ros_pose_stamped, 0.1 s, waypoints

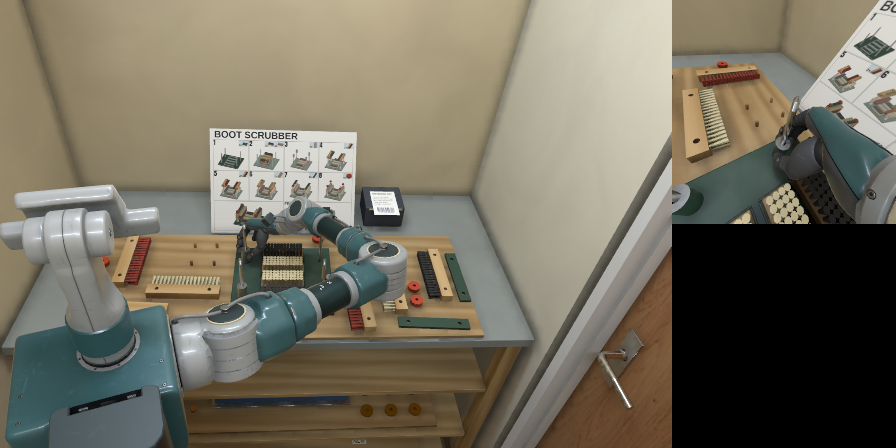R 542 -298 53, -11 43 -89, 92 39 7, 15, tips 16 34 123, 24 64 126, 6 64 124, -10 44 56, -22 42 51. Base. Camera -437 -106 996, 70 -32 -64, -36 -93 7
pose: {position: {x: 0.5420, y: -0.2983, z: 0.0534}, orientation: {x: -0.531, y: -0.815, z: -0.156, w: 0.170}}
gripper: {position: 0.0150}
thumb: {thumb_x: 0.0159, thumb_y: 0.0336, thumb_z: 0.1233}
index: {index_x: 0.0240, index_y: 0.0637, index_z: 0.1256}
middle: {middle_x: 0.0057, middle_y: 0.0635, middle_z: 0.1237}
ring: {ring_x: -0.0102, ring_y: 0.0436, ring_z: 0.0559}
little: {little_x: -0.0225, little_y: 0.0425, little_z: 0.0510}
base: {forward: 0.0000, left: 0.0000, turn_left: 0.000}

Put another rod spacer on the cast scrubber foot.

pose: {position: {x: 0.5414, y: -0.2981, z: 0.0526}, orientation: {x: -0.531, y: -0.815, z: -0.156, w: 0.172}}
gripper: {position: 0.0201}
thumb: {thumb_x: 0.0159, thumb_y: 0.0309, thumb_z: 0.1231}
index: {index_x: 0.0238, index_y: 0.0667, index_z: 0.1257}
middle: {middle_x: 0.0057, middle_y: 0.0675, middle_z: 0.1243}
ring: {ring_x: -0.0105, ring_y: 0.0429, ring_z: 0.0556}
little: {little_x: -0.0221, little_y: 0.0424, little_z: 0.0512}
base: {forward: 0.0001, left: -0.0001, turn_left: 0.000}
